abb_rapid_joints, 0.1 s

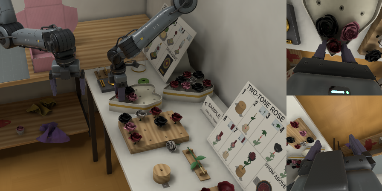R joints 13 -6 -46 96 16 -111 31, 388 55 261, 0 0 -100, 0 -100 0, 94. L joints 21 57 -89 114 -38 -53 46, 153 243 76, 0 2 -100, 97 26 0, 49. Torso joints 633. Base. Camera 1568 247 1048, -82 6 -57, 7 100 1
T_ROB_R: MoveAbsJ [13.4,-6.1,-46.1,96.2,15.7,-110.6,31.4], vmax, fine, tool0;
T_ROB_R: g_MoveTo 94.0;
T_ROB_L: MoveAbsJ [20.8,56.7,-88.5,114.2,-38.4,-52.7,46.1], vmax, fine, tool0;
T_ROB_L: g_MoveTo 48.7;
Set_torso [633.2];
Set_base [0.0,0.0,0.0];

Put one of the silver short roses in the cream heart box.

T_ROB_L: MoveAbsJ [20.9,57.1,-88.1,115.2,-39.6,-53.0,47.0], vmax, fine, tool0;
Set_base [-0.2,-0.3,0.0];
